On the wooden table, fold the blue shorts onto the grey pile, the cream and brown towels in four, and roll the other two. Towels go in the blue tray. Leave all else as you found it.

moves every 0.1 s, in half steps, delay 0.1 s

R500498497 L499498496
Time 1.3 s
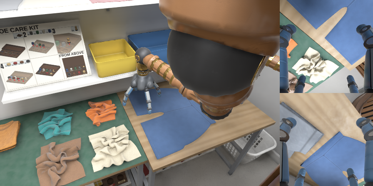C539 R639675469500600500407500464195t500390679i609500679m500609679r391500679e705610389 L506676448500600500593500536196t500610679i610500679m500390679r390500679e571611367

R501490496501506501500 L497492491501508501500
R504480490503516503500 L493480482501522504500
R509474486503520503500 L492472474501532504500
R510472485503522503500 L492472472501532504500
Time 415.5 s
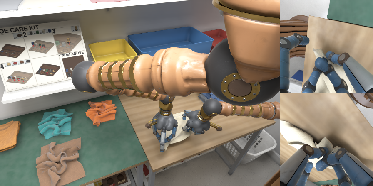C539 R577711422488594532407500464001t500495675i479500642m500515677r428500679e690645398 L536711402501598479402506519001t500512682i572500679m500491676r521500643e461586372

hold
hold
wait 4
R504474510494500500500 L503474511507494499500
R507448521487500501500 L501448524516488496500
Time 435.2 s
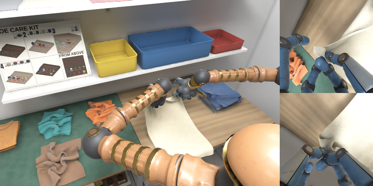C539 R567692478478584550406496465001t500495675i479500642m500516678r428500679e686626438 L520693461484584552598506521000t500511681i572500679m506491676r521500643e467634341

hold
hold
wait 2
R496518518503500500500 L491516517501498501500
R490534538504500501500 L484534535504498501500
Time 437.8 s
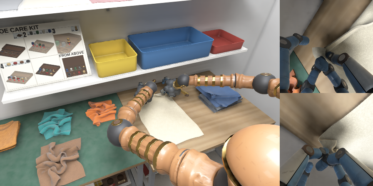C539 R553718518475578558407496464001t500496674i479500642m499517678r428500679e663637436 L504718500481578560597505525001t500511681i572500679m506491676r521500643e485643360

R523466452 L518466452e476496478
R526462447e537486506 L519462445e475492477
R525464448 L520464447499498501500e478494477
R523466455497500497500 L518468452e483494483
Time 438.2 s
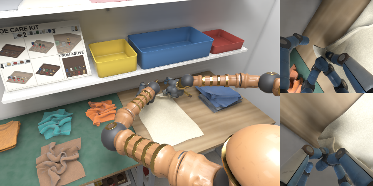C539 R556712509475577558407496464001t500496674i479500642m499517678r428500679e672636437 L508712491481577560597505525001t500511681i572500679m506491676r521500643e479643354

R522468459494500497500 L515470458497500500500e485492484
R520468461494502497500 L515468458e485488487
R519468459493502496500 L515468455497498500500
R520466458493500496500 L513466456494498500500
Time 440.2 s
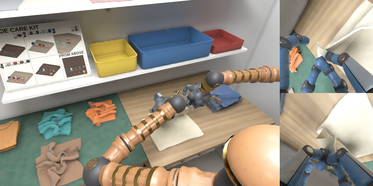C539 R580689452482592536407496465000t500499673i479500642m499519679r428500679e696625437 L530690435481577561597505525001t500511681i572500679m506491676r521500643e469656323

R522538456493500496500m501486492e507518493 L515538458503500503500e512536463
R522544459493500496500e507524493 L513542459504500504500e520548455
R522544459493500496500e507526490 L510540459504498504500e532562447
R520544458493500496500e507526490 L513538459504498501500e525548451
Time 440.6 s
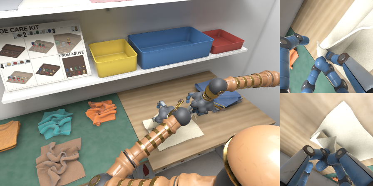C539 R584697442484594531407496465000t500500672i479500642m499519679r428500679e698630436 L533697426480575563597506525001t500511681i572500679m506491676r521500643e473667313

R519546456494500497500m501487494e507528490 L515542461504498501500e520538452
R516550462496500499500m500487494 L516550462503500503500e535550444
R516552465496500499500m500487493 L516554465503500503500e532544444
R517554466494500497500m500486492 L515554466504498501500e515522455
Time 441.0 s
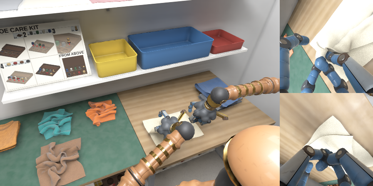C539 R588708434486595528406497465000t500500671i479500642m500514677r428500679e700636433 L536707418478573565596506526000t500511681i572500679m506491676r521500643e479678300

R514544472496500499500t500505497 L510546470
R507522485 L504524484501500501500
hold
L501498499
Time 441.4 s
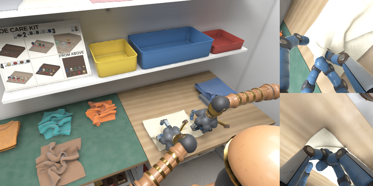C539 R591717428487596525406497465000t500500672i479500642m499513677r428500679e702641431 L538716412477571567596507526000t500510681i572500679m506491676r521500643e481681293

L501498499499500499500
hold
hold
R501492499 L503500483508500503500e512514466
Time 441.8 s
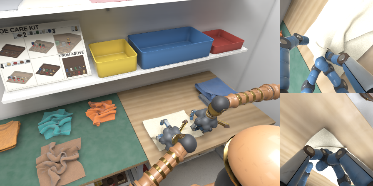C539 R591717428487596525406497465000t500500672i479500642m499513677r428500679e702641431 L538717412477571567596507526000t500510681i572500679m506491676r521500643e481681293

R503486500 L503502469517500506500e521524435
R504484499 L505502462518500507500e512512438
R507484499 L503504463518498507500e501496452
R506484500 L503504466518498507500
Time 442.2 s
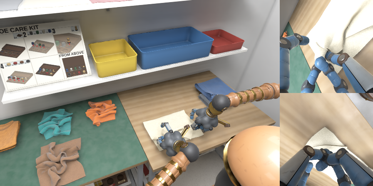C539 R591715428487596525406496465000t500500672i479500642m499513677r428500679e702640431 L539717407475564573596507527000t500510681i572500679m506491676r521500643e484684282

R504486501 L505504468517500506500
R503490500 L505502479511500503500
hold
hold
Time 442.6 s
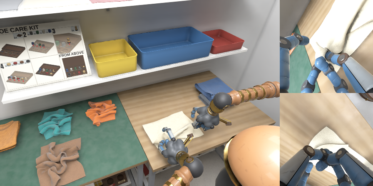C539 R592712429487596525406497465000t500500672i479500642m499513677r428500679e703639431 L539717401472553580596508528000t500510681i572500679m506490676r521500643e483682274

hold
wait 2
R500498497
hold
R500500497
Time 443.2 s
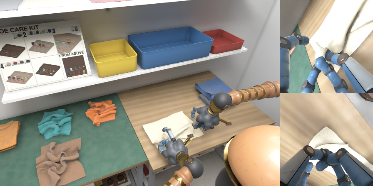C539 R592712429487596525406497465000t500500672i479500642m499513677r428500679e703639431 L539717401472553580596508528000t500510681i572500679m506490676r521500643e483682274

hold
hold
hold
Lt500509501i516500499m494493501
hold
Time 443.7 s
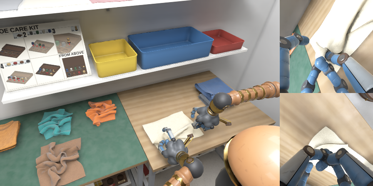C539 R592712428487596525406497465000t500500672i479500642m499513677r428500679e703639431 L539717401472553580596508528001t500510681i572500679m506490676r521500643e483682274

Lt500509500i515500499
Lt500509500i509500500m499493501
Lt500509499i507500500m500493500
Lt500509499i506500500m500493500
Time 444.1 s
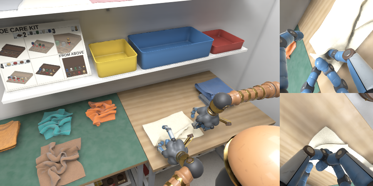C539 R592712428487596525406497465000t500500672i479500642m499513677r428500679e703639431 L539717401472553580596508529021t500522681i590500679m500482677r521500643e483682274

Lt500509498i506500500m500493500
Lt500508498m500492500
Lm500491501
Lm500490502
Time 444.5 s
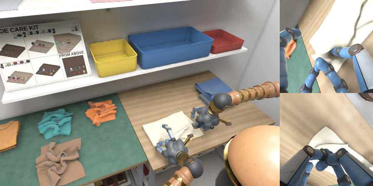C539 R592712428487596525406497465000t500500672i479500642m499513677r428500679e703639431 L539717401472553580596508529040t500533679i597500679m500474677r521500643e483682274

hold
hold
Rt500490507m501501500
Rt500491501m501507501
